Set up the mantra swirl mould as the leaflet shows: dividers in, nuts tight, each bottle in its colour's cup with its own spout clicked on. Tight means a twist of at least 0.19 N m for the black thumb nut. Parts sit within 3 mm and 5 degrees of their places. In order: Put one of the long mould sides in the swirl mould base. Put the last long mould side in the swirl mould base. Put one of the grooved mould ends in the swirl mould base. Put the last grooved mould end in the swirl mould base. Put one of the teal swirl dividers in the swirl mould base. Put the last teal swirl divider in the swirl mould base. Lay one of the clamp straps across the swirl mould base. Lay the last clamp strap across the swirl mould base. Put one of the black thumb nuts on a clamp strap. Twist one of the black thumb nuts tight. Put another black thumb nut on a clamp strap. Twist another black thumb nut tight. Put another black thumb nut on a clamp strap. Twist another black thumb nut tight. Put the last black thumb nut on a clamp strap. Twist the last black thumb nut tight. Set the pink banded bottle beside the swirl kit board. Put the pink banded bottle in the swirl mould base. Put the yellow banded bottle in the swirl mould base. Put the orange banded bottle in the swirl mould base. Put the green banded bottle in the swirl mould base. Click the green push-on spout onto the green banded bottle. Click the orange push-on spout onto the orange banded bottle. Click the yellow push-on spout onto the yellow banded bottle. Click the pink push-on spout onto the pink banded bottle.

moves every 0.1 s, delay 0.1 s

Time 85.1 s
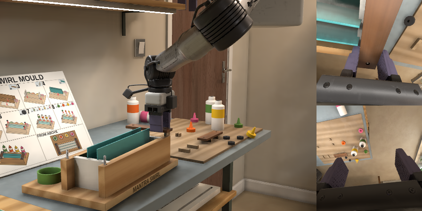C509 R533467745500600500552500585094e611396749 L501565554500600500546500589037e535488486

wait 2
L500504500
L500508500500500500513
L500508500
L500506500
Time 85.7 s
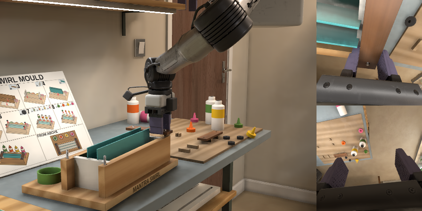C509 R533467745500600500552500585094e611396749 L501567554500600500546500589037e535489486

L500504500
hold
hold
hold
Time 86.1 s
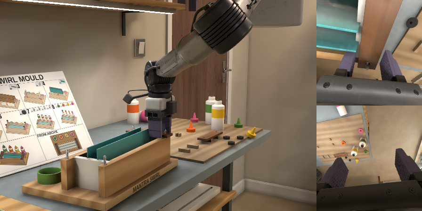C509 R533467745500600500552500585094e611396749 L501568554500600500546500589050e535490487

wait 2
L500495499
L501488501500500500506
L505477508499501500500
L509470516499504500500
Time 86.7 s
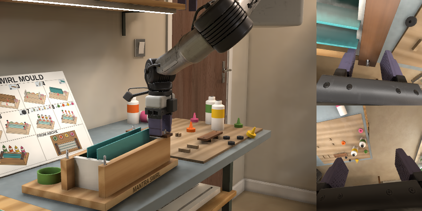C509 R533467745500600500552500585094e611396749 L501566554500600500546500589050e535489486

L514479525500516500500
L519493532500529500500
L525501540500534500500
L528503545500535499500e476517529
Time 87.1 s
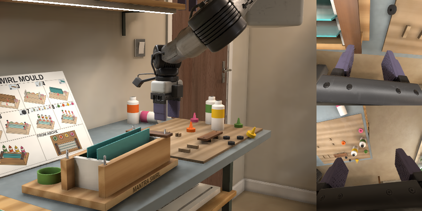C509 R533467745500600500552500585094e611396749 L506557562500600499560501580056e531490489

L529503547500535499500e474519535
L528503547500535500500e475520539
L530503548501535500500e476520544
L529503548501534500500
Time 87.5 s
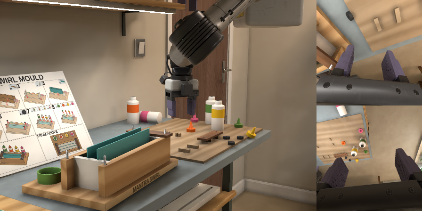C509 R533467745500600500552500585094e611396749 L520559584500600499595500531056e521498504

L529503547500534500500
L529503547500534500500
L526504542500534499500
L523507536500533499500
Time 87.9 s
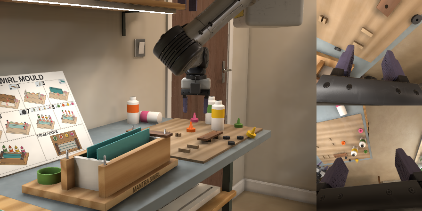C509 R533467745500600500552500585094e611396749 L533560605499600500598501479056e511506527

L516516526500521500500
L511525518500508500500
L507521509
L502511503
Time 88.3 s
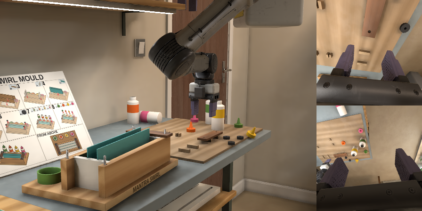C509 R533467745500600500552500585094e611396749 L540567617500600499586500448056e509511543

L499505499
hold
L500500500
hold
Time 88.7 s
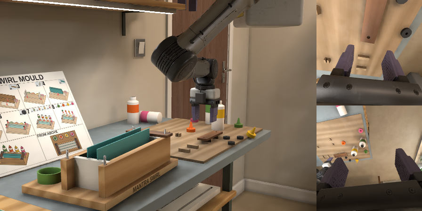C509 R533467745500600500552500585094e611396749 L541570618500600500586500448056e511512543

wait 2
L502510504
L503521508500501500500e504507510
L505529511500502500500e506509513
L504532511
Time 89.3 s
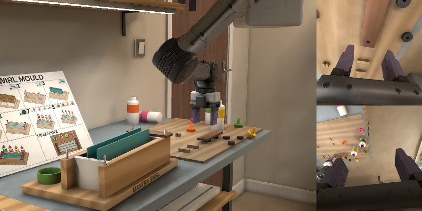C509 R533467745500600500552500585094e611396749 L542575620500600500585500448056e512514545

L503528506500501500500
L501520502
L500510500
L500503500
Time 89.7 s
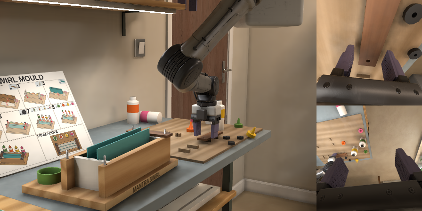C509 R533467745500600500552500585094e611396749 L543587623500600499585500447056e515518550

hold
L500500500500500500472
L500500500
hold
hold
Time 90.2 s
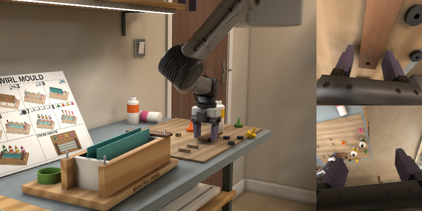C509 R533467745500600500552500585094e611396749 L543587623500600500584500447054e516518550

hold
hold
hold
hold
L500495500
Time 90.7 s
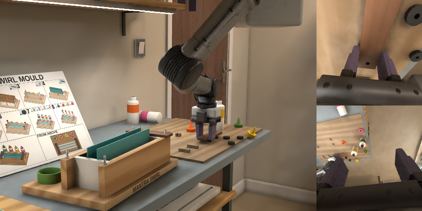C509 R533467745500600500552500585094e611396749 L543587623500600500585500447037e516518550

L500488500
L499472499
L497458495500499500500
L490460482500495500500
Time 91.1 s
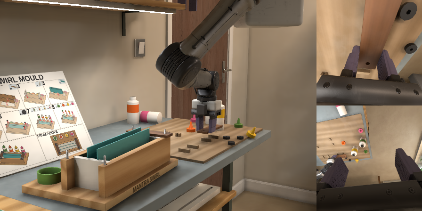C509 R533467745500600500552500585094e611396749 L543578622500600500585500447037e514516549

L482470468500490500500
L476481457500485500500e496479450
L473487451500482500500
L471490448500481500500
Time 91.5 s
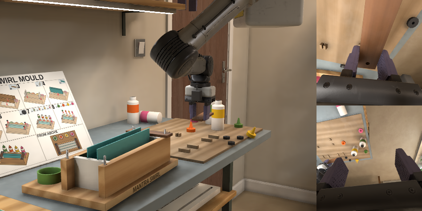C509 R533467745500600500552500585094e611396749 L534567608499600500593501462037e510508534

L470490446500481500500
L470490446500482500500
L470490446499482500500
L470490446499481500500
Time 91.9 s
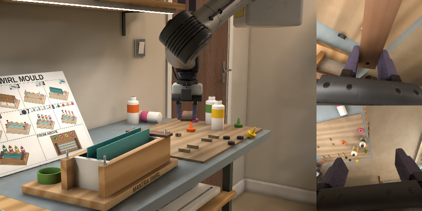C509 R533467745500600500552500585094e611396749 L521562584500600500599500490037e516497508

L470490447500481500500
L470491447500482500500e524468462
L470491446500482500500e524469467
L470490446500481500500e525473472
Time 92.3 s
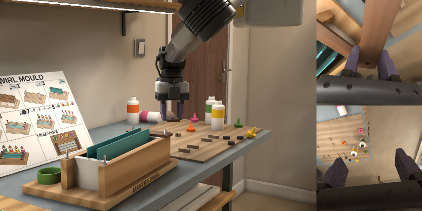C509 R533467745500600500552500585094e611396749 L508558560500600500598500518037e527483489

L470490446500481500500e524475476
L470490447500482501500e521478482
L470490447499482500500e519482485
L470490446499482500500e516483488
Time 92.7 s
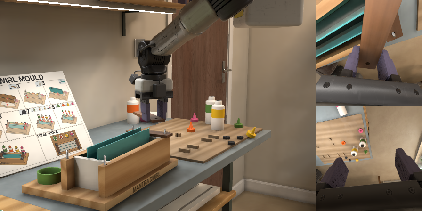C509 R533467745500600500552500585094e611396749 L496554540500600500591500542037e537472478

L470490447500481500500
L470489446500481501500
L470490446500482501500
L470490446500482500500
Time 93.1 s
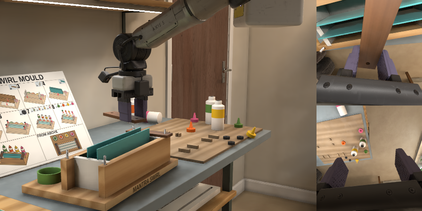C509 R533467745500600500552500585094e611396749 L482549513500600500573500569037e543466474

L471491448499481500500
L474494453499481500500
L478501460500483500500
L484514472500490500500
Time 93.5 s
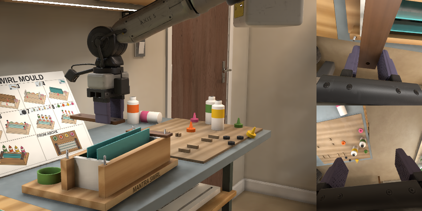C509 R533467745500600500552500585094e611396749 L469546491500600500551500586037e542465474

L490526482e485511509
L495532492e487512509
L498529498499500501500
L501521501
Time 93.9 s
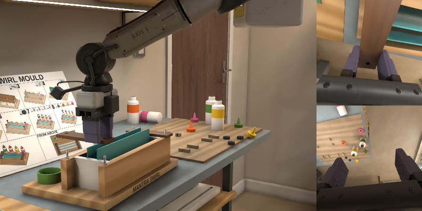C509 R533467745500600500552500585094e611396749 L465556484500600500545500589037e537469477

L500511501
L500505500
hold
hold
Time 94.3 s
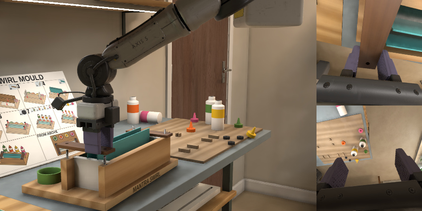C509 R533467745500600500552500585094e611396749 L466561484500600500545500589037e535472479

hold
L500503500
L500507500
L500509501
L499507500
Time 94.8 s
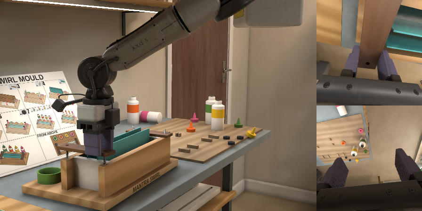C509 R533467745500600500552500585094e611396749 L466563484500600500545500589037e535473479

L499504500
L500501500
hold
hold
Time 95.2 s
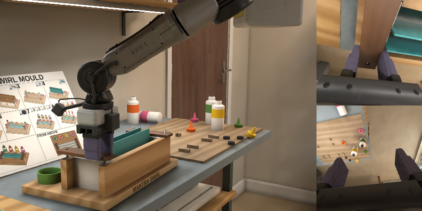C509 R533467745500600500552500585094e611396749 L465565484500600500545500589037e534474480

L500504500
L500508500500500500513
L500509500
L500507500
hold
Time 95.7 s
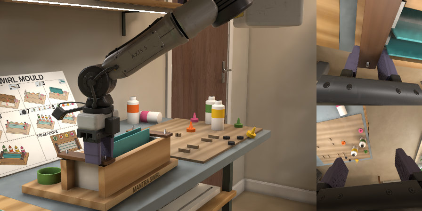C509 R533467745500600500552500585094e611396749 L465567484500600500545500589037e534476481

hold
hold
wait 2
L500495500
L501489501
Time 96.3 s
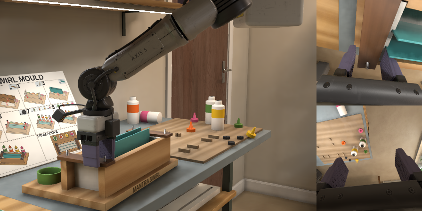C509 R533467745500600500552500585094e611396749 L465568484500600500545500589050e533476481

L504478505
L510470512500500499489
L518478522
L526493532500499500500
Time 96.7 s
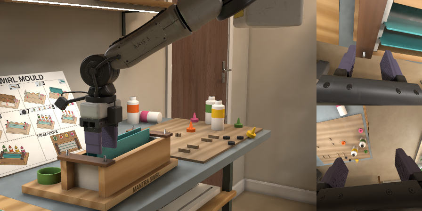C509 R533467745500600500552500585094e611396749 L468559487500600500545500589050e537471478

L534502541501498500500
L537503545501498500500e511494494
L539504548500498500500
L539504548500498500500
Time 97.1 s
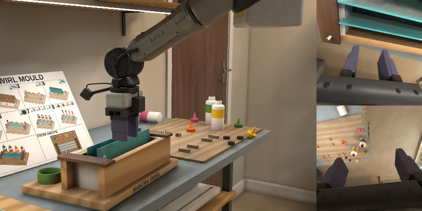C509 R533467745500600500552500585094e611396749 L481558503500600500543500590039e544468474

L540505548501498499500
L539504548
L539504549500498499500
L540504549500498500500
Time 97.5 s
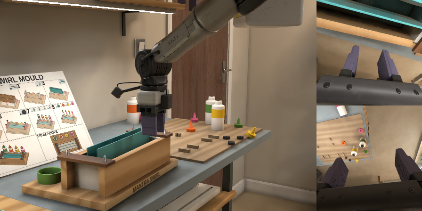C509 R533467745500600500552500585094e611396749 L498560524500600500541500591039e546470474

L539504548500498500500
L539504547
L539504548501498500500e485525516
L540504548
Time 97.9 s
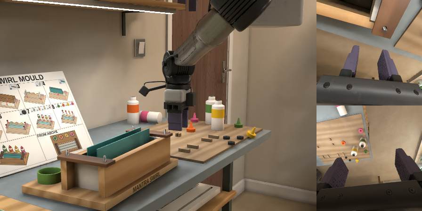C509 R533467745500600500552500585094e611396749 L516561546500600499538501592039e542479478

L539503548500498499500
L539504548500498499500
L539504548500498500500
L540504548
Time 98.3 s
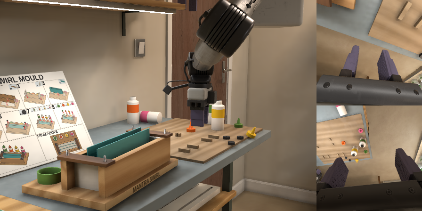C509 R533467745500600500552500585094e611396749 L533563567500600500535500594039e536494488

L540504548500498500500e494544546
L539504548
L539504548500498500500
L539504547
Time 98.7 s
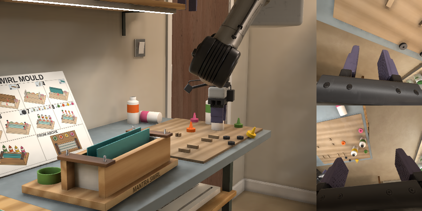C509 R533467745500600500552500585094e611396749 L550564588500600500533500594039e534514508

L535504543500499499500e511533550
L529508536500498500500e512525543
L520517525
L513524515
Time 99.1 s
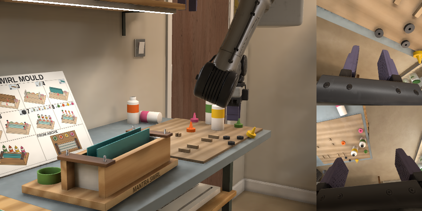C509 R533467745500600500552500585094e611396749 L566567607500600499530501595039e539529530

L505520506
L501512501
hold
hold
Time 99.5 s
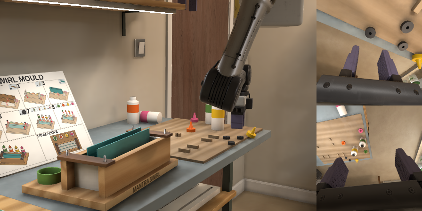C509 R533467745500600500552500585094e611396749 L569575611500600499530501595039e543532534

hold
L496509501
L492518502
L489525503e496498500
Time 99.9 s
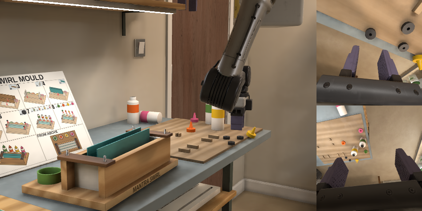C509 R533467745500600500552500585094e611396749 L569577611500600500530500595039e543532534

L489528503e496499501
L493524502e499500501
L498517500
L500509500
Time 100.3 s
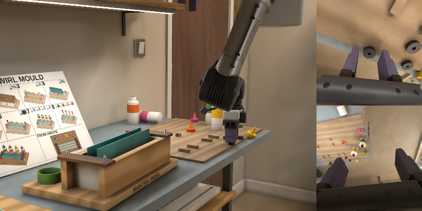C509 R533467745500600500552500585094e611396749 L564588612500600499530501595039e542532535

L500503500501500500500
hold
L500500500500500500475
hold
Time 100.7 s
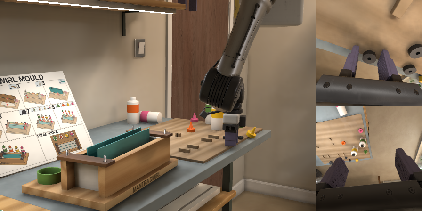C509 R533467745500600500552500585094e611396749 L564590612500600500530500595039e542532534

hold
hold
hold
hold
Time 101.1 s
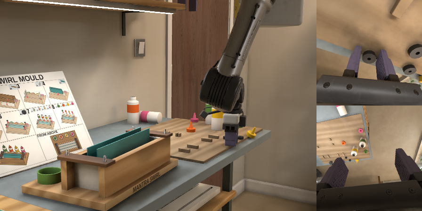C509 R533467745500600500552500585094e611396749 L564590612500600500530500595028e542532534

hold
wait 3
L500496500
L499489498
L492476492500497500500
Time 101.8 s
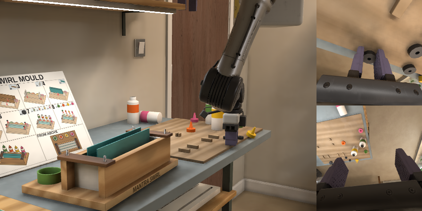C509 R533467745500600500552500585094e611396749 L564590612500600500530500595023e542532534

L484466484500492500500
L476470476500481500500e495487471
L471479471500472500500
L466482466500468500500
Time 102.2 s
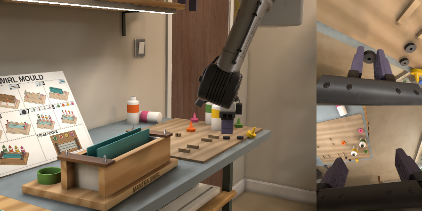C509 R533467745500600500552500585094e611396749 L558578606500600500516500599023e540528526

L463481463499467500500
L461481461499467500500e505477460
L461481461500467500500e504474462
L461481461500467500500e505474464
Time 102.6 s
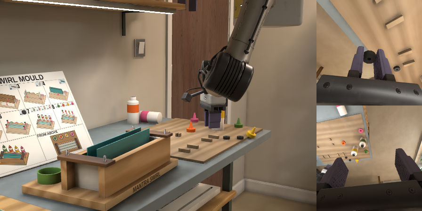C509 R533467745500600500552500585094e611396749 L544570592500600500472500596023e543519508

L462482461500467500500e506474468
L462482461500468501500e505473471
L461481461499468501500
L461481462499467500500
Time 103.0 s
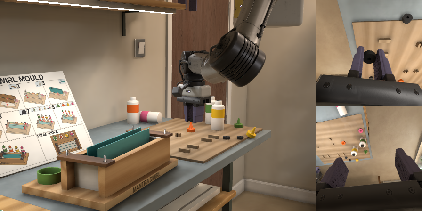C509 R533467745500600500552500585094e611396749 L525561573500600501425500566023e545508494

L463483463500468500500
L466489466500471500500
L471496471500476500500
L483509483500486501500
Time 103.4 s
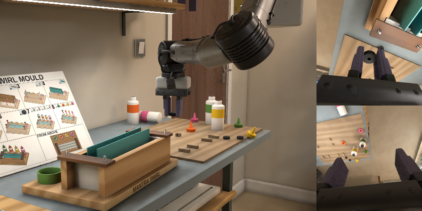C509 R533467745500600500552500585094e611396749 L509554556501600500403500524023e547498485

L494520493
L500519499
L500510500
L500504501500500500500
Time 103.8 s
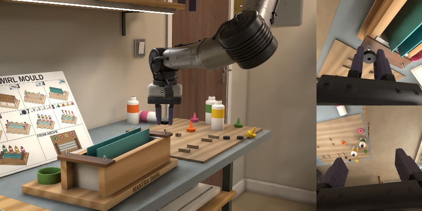C509 R533467745500600500552500585094e611396749 L504560552500600500401500511023e549498485

hold
hold
hold
L501504500501500500500
L501507500502500500500
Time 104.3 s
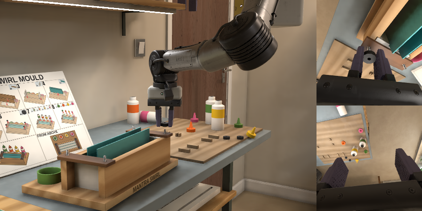C509 R533467745500600500552500585094e611396749 L504561552500600500401500511023e549499485

L500508500
L499507500
L500507500
L500506500
